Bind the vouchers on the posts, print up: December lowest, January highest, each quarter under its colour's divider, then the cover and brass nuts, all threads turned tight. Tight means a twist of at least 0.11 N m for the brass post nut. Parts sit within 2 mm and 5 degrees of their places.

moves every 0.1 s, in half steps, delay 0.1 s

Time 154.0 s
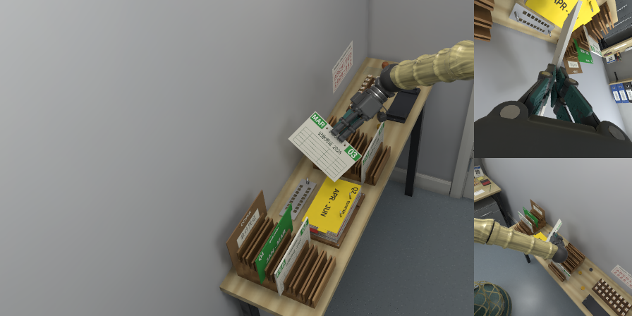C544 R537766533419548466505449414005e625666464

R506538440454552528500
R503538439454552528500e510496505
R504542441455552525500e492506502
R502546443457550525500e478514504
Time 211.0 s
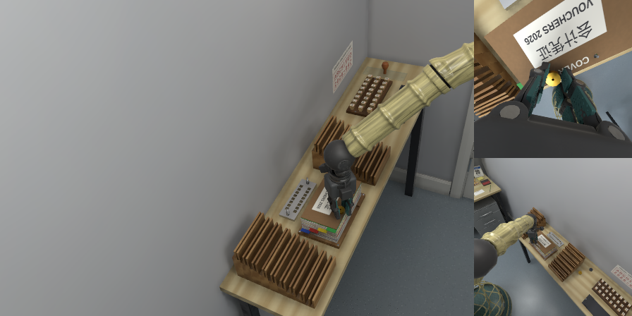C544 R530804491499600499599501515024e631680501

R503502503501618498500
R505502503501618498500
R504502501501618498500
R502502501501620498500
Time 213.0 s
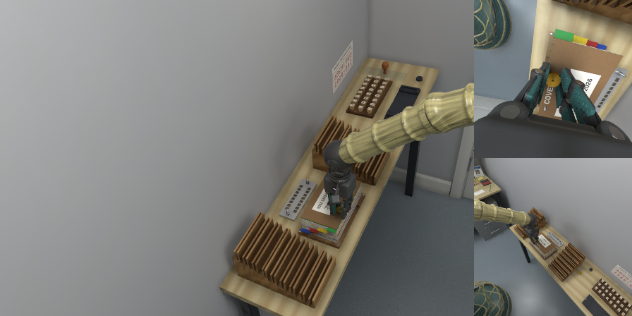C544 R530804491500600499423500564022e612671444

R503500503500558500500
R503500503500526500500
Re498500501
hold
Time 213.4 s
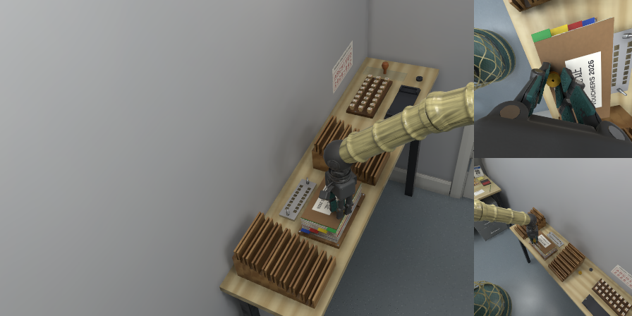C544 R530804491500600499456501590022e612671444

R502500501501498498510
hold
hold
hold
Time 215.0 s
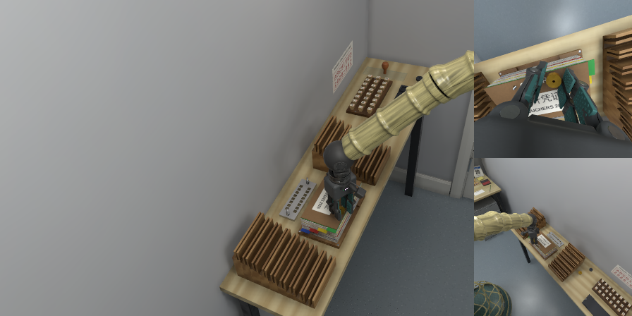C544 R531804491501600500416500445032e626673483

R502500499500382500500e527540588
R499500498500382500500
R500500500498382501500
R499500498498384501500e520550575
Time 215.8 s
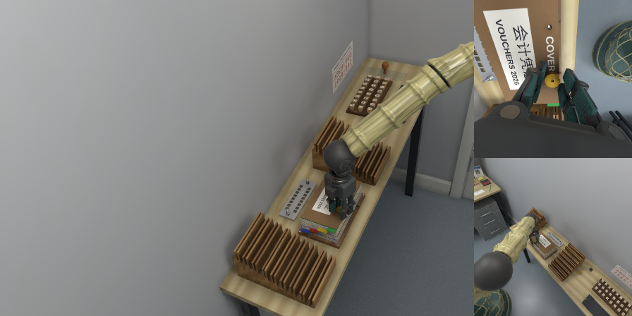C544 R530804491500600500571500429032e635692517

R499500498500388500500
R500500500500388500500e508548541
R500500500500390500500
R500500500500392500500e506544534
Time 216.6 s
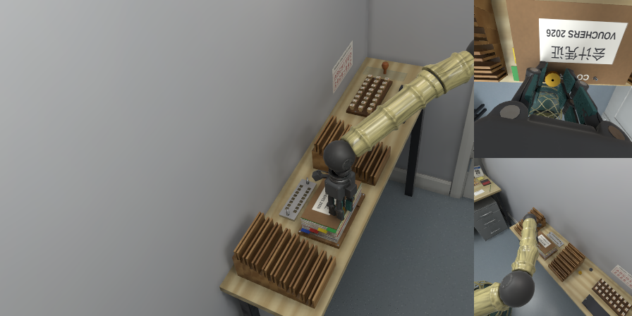C544 R530804491500600500564500577032e638711533

R500500500500454500500
hold
hold
R502500499500506500500
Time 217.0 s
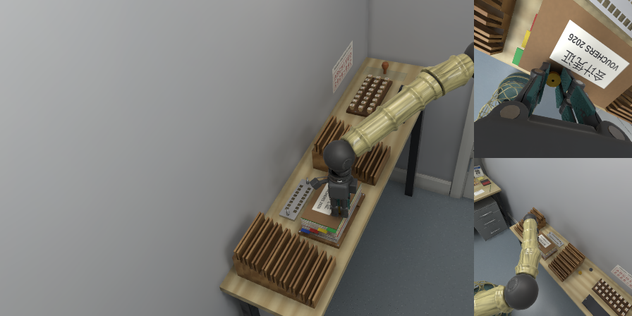C544 R530804491500600499532501595022e638715536

R502500499500532500500e498494494
R502500499500564500500
R502500499500588500500e496470480
R502500499501602498500
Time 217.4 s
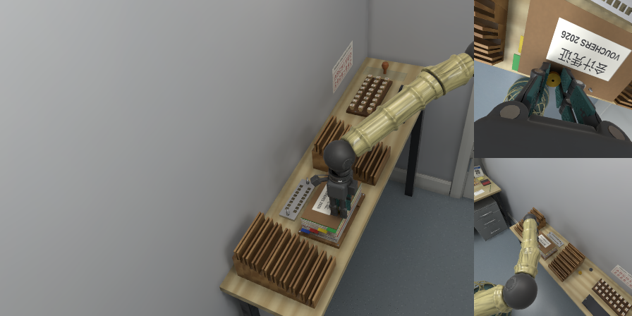C544 R530804491500600499553501585022e638713534

R502500499499608498500e494462473
R502500499500610500500
R502500499501610498500e494458466
R502500499501614498500
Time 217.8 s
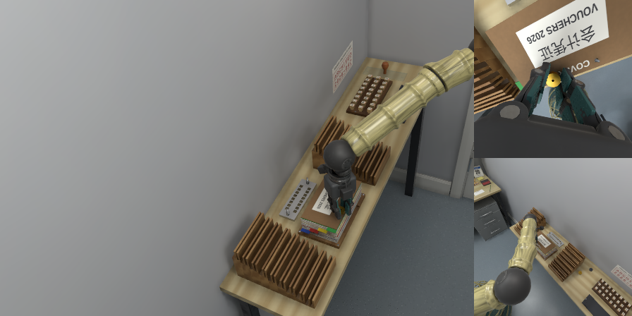C544 R530804491500600499597501523022e637704529

R502500499501614498500e492454457
R502500499501614498500
R502500499501616498500e489450449
R502500499501618498500
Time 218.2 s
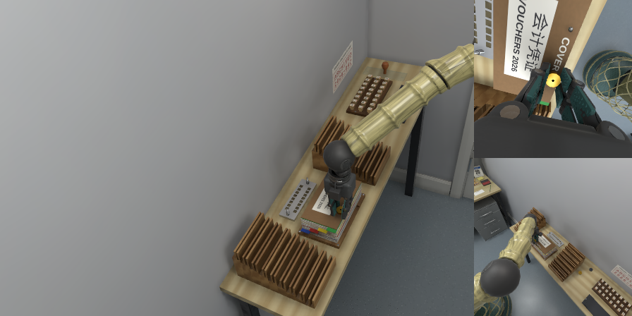C544 R530804491500600499582500442022e636695519

R502500499499618498500
R502500501501620498500e482450430
R502500501501620498500
R502500501501620498500
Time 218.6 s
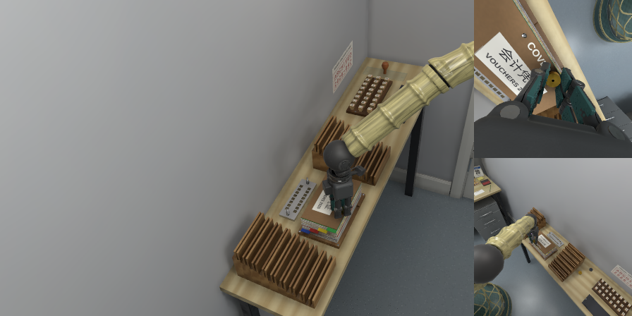C544 R530804491500600499507499400022e632684506

R502500501501618498500e476458415
R502500501501620498500
R502500501501620498500e471466408
R502500501501620498500
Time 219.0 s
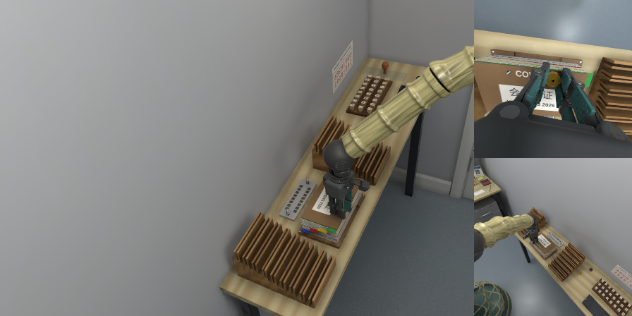C544 R530804491500600498426499432022e628675489

R502500501503620497500e465476402
R502500501503620497500
R502500501501620498500
R502500501501620498500
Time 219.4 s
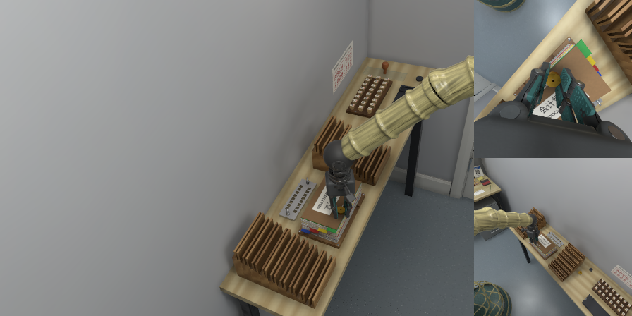C544 R530804491500600499401500515022e621670469

R502500501503612497500e463502407
R502500501503594497500
R503500503501568498500
R503500503501534498500
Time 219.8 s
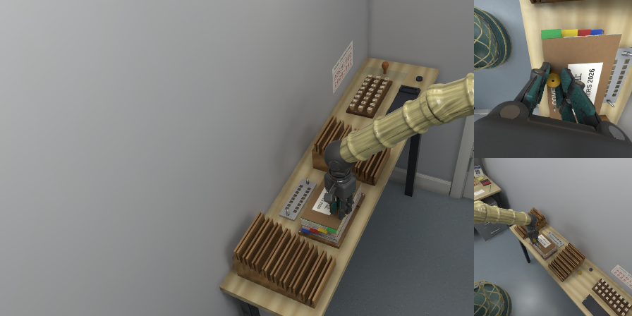C544 R530804491500600499443501582022e615670451

hold
hold
R503500503502500499510
hold
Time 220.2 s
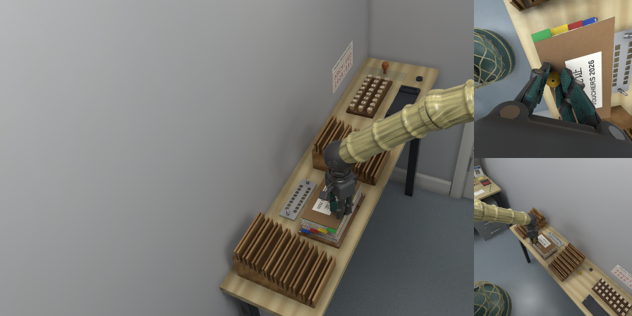C544 R530804491500600499455501589022e613670447

hold
hold
R497500497500496500500
R499500498500472500500
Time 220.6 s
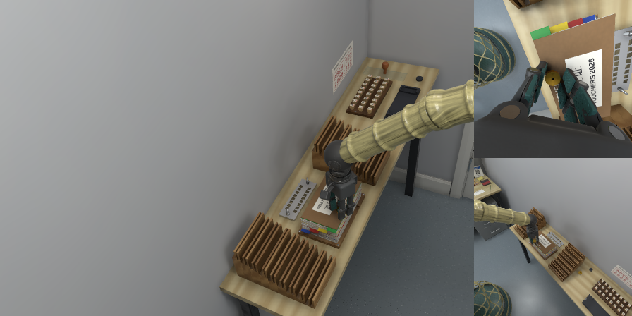C544 R531804491500600500455500589032e613670446

R500500500500440500500
R500500500498410499500
R499500498498392499500
R500500500500384500500e538504595
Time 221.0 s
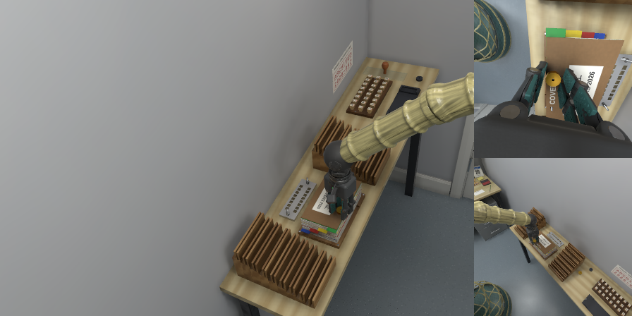C544 R530804491501600500423501564032e616669455

R500500500501382502500
R502498499498384501500
R502498499498384501500
R500500500500382500500e530528597
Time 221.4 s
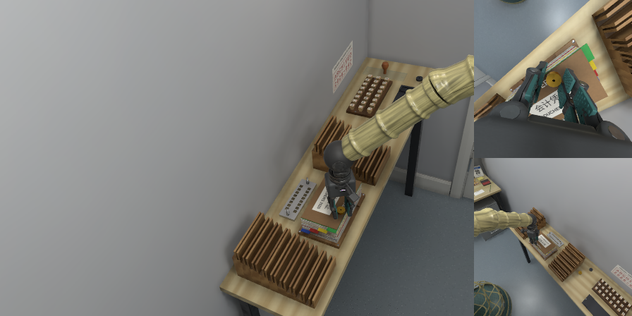C544 R531804491500600500402500480032e624671476

R500500500500382500500
R500500500498382501500
R499500498498382501500
R499500498500384500500e521546581
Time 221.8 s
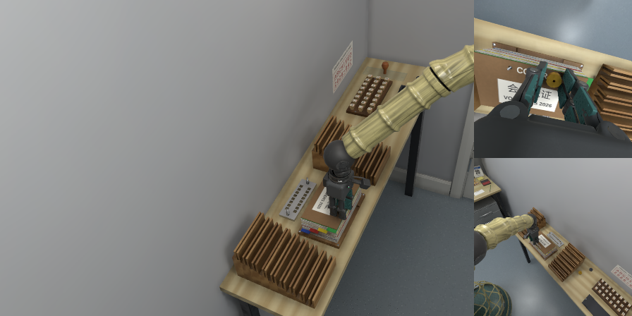C544 R531804491500600500454500411032e630678496

R499500498500384500500
R500502500500382500500
R499500498500382500500e514554565
R499500498498384501500
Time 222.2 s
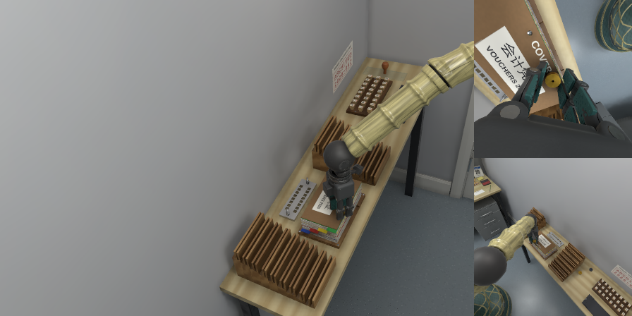C544 R531804491500600500540500408032e634688512

R500500500498388501500
R500500500500388500500e508548548
R499500498500388500500
R499502498500390500500
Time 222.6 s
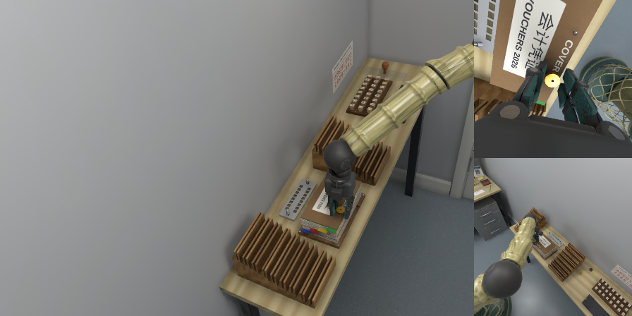C544 R531804491500600500596500471032e636699524

R499500498500390500500e506544534
R499498498500392500500
R500500500498394501500e504542530
R500500500500398500500
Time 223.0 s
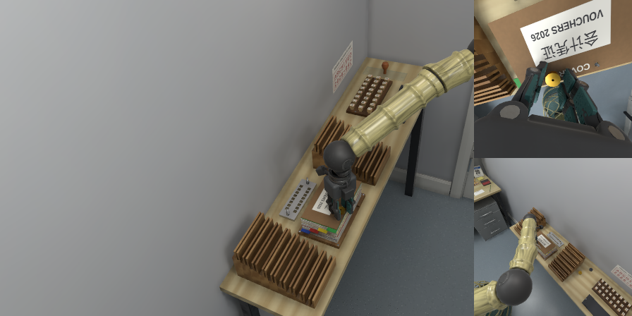C544 R530804491500600500586500551032e637708531

R500502500500408500500e502534520
R499500498500430500481
R500500500500466500500
hold
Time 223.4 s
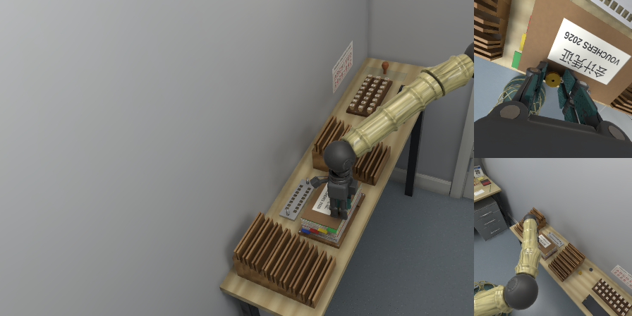C544 R530804491500600500536500593032e638715536

hold
R502498499500500500500
hold
R502498499500512500500
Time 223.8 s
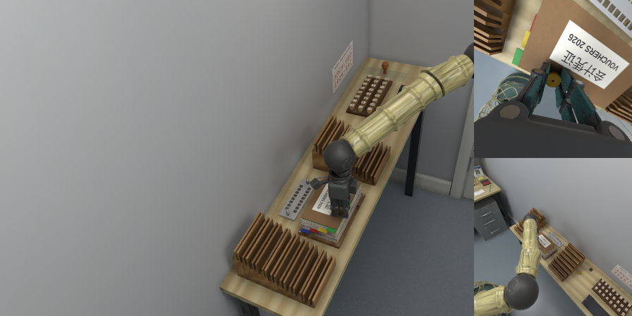C544 R530804491500600500532500595022e638715536

R502498499500542500500e498490494
R502498499500572500500
R502498499500594500500
R502500499499606498500e497464474
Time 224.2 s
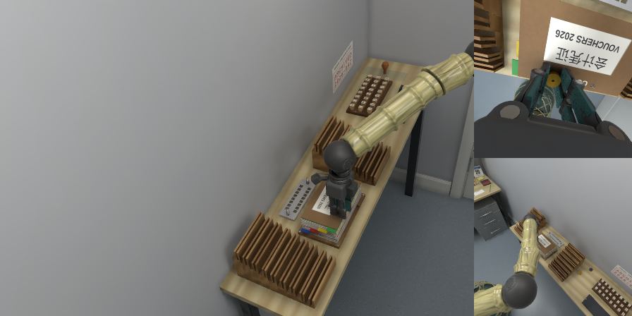C544 R530804491500600500564500577022e638713535

R502500499499610498500
R502500499500610500500e496460470
R502500499502610499500
R502500499501612498500e491456463
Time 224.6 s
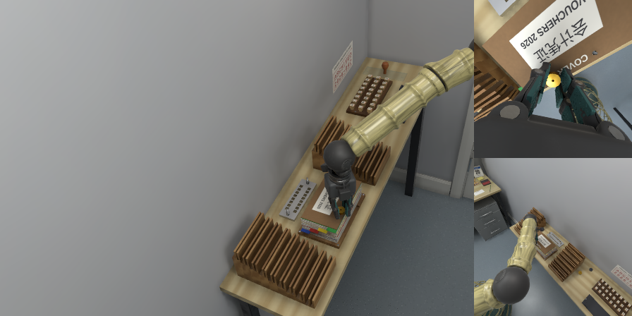C544 R530804491500600499600500506022e637705529

R502500499501614498500
R502500499501614498500
R502500499501614498500e489452447
R502500499501616498500
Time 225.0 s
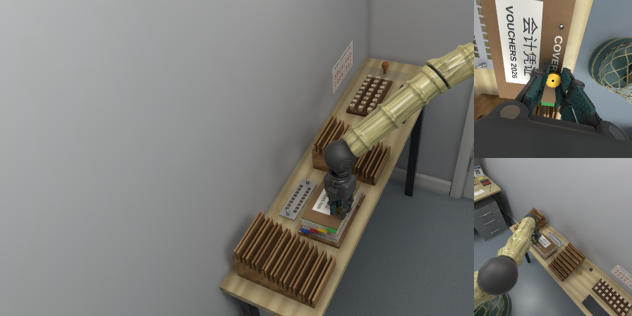C544 R530804491500600499570500429022e635694519

R502500499501618498500e484450436
R502500499501620498500
R502500501501620498500
R502500501501618498500e477454421
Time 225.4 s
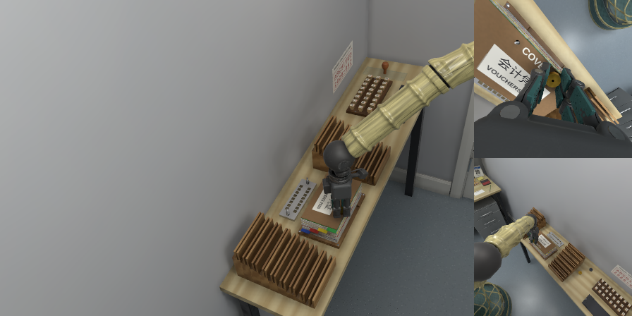C544 R530804491500600499488499401022e632684506

R502500501501618498500
R502500501501618498500e473462412
R502500501501618498500
R502500501501618498500e468472405
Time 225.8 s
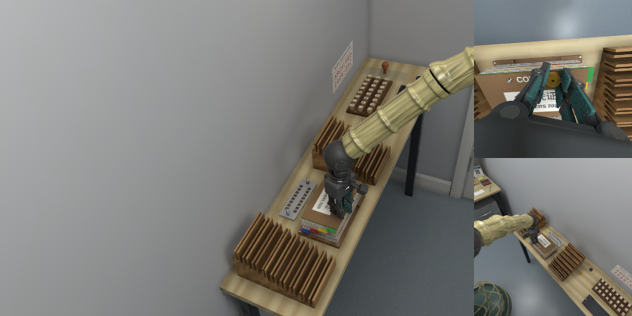C544 R530804491500600499416499446022e628675489

R502500501503620497500
R502500501503620497500e465484400
R502500501501618498500
R503500503501618498500
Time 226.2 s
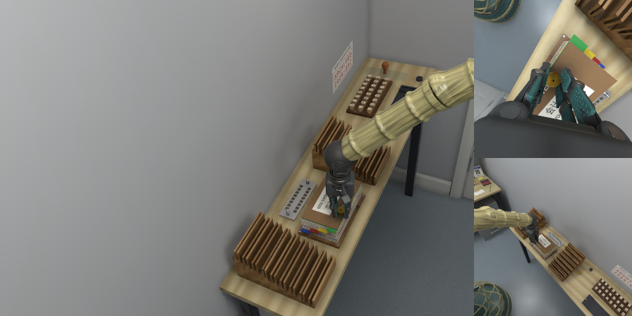C544 R530804491499600499405500533022e621670469

R503500503501606498500
R502500501501588498500e468506424
R503500503501558498500
hold
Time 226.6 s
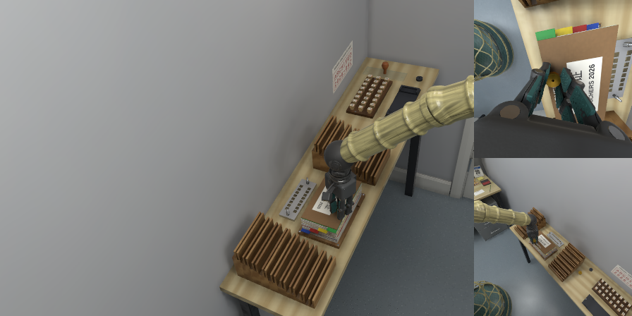C544 R530804491499600499451501587022e615670451

R503500503501504498500
hold
R503500503501500498510
hold
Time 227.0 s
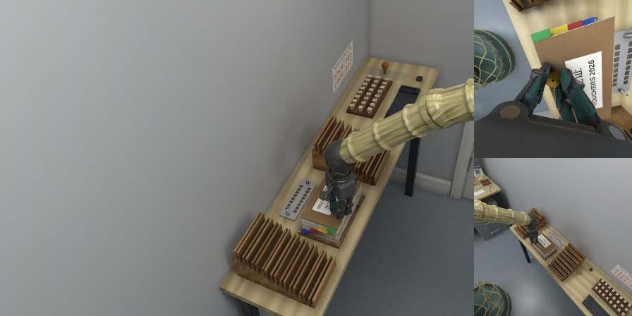C544 R530804491499600499456501590022e614670448

hold
hold
R497498497500498500500
R497500497500476500500
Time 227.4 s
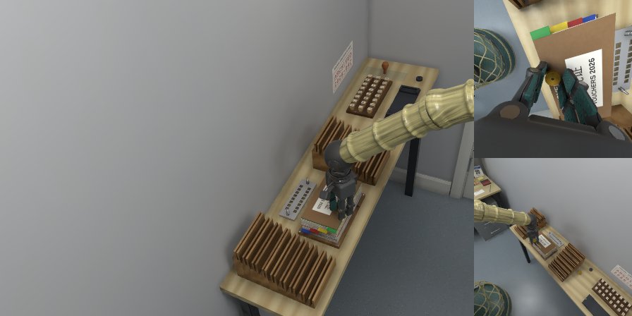C544 R531804491500600499456501590032e613670447

R499500498500444500500e518496547
R502500499500414500500
R502500501500394500500
R500500500500386500500e534504596
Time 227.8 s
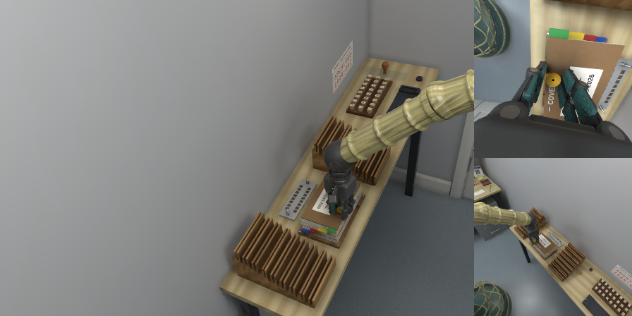C544 R530804491500600500419500558032e617669456

R499500498498384501500
R500500500498382501500
R501500502500382500500
R500500500500382500500e531528593
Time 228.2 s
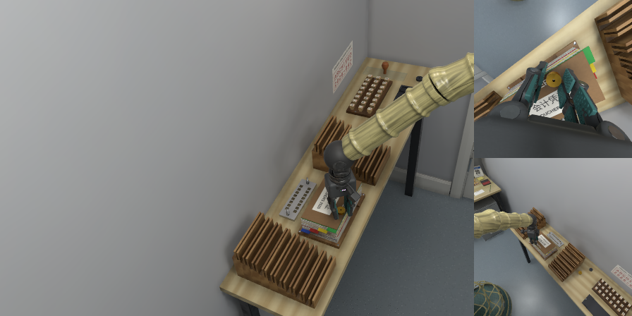C544 R530804491500600500404500474032e624671476

R499500498500382500500
R500500500498384501500
R499498498498384501500e526544588
R499500498500382500500
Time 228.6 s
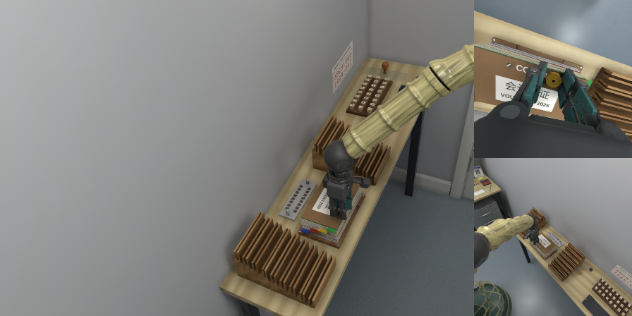C544 R530804491500600499460500409032e630678496

R500500500500382500500e520550575
R499500498500384500500
R500500500500384500500
R502500499500384500500e513552561
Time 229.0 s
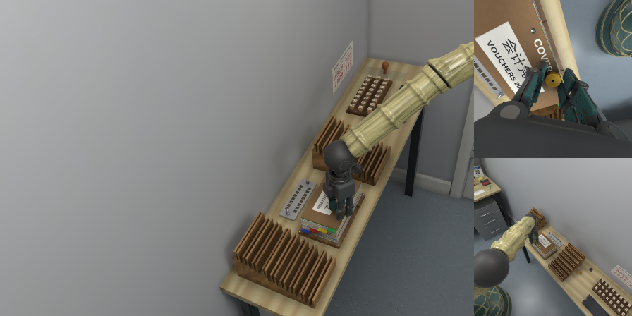C544 R530804491500600500546500411032e634688512

R499500498498386501500
R500502500498388501500
R499500498500388500500e506548542
R499500498500388500500
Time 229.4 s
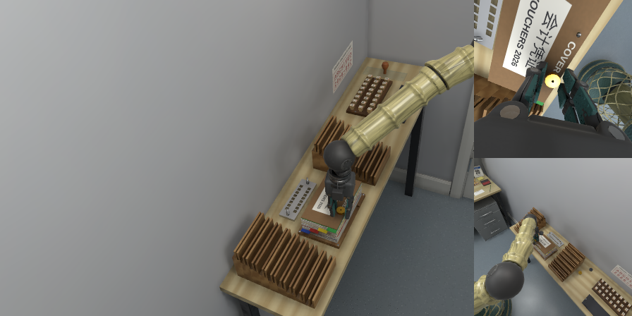C544 R531804491500600499597500477032e636699524

R500500500500390500500
R500500500500392500500e505542532
R501500498500394500500
R500502500500396500500e503540526
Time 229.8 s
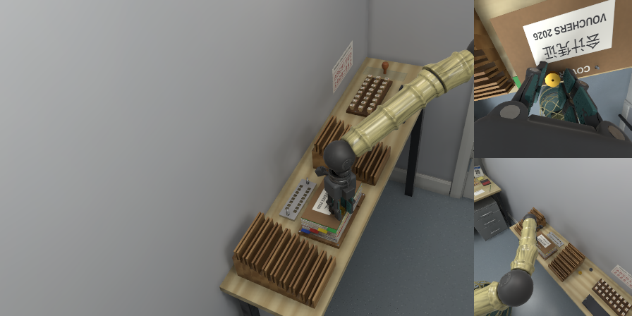C544 R531804491500600500583500556032e637708532

R499500498500406500500
R499498498500426500481
R499498498500458500500
hold
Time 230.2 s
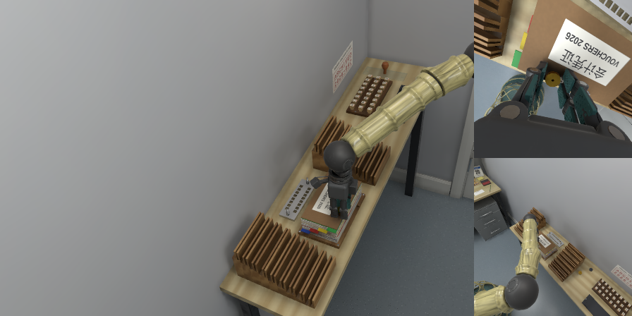C544 R530804491500600500534500594028e638715536

hold
R500500500500508500500
R500500500500536500500e499496498
R500500500500566500500
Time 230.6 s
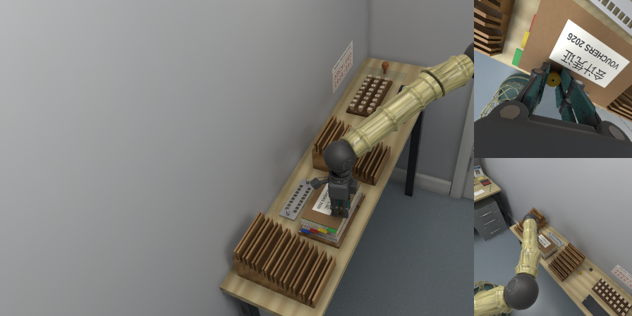C544 R530804491500600500537500593022e638715536

R500500500500590500500
R500500500500602500500e498466478
R500500500500606500500
R500500500500608500500e496462472
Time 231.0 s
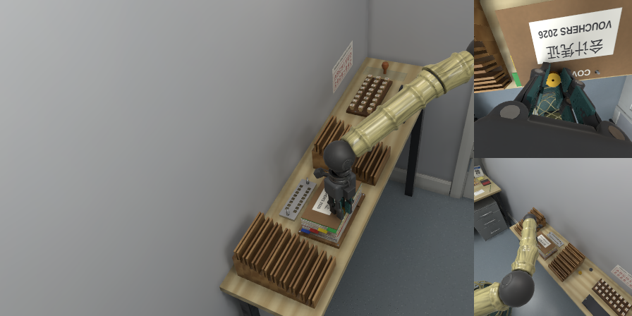C544 R530804491500600499588500548022e637710533

R500502500502608499500
R500502500502606499500e494458464
R502502499500608500500
R502502499499612498500
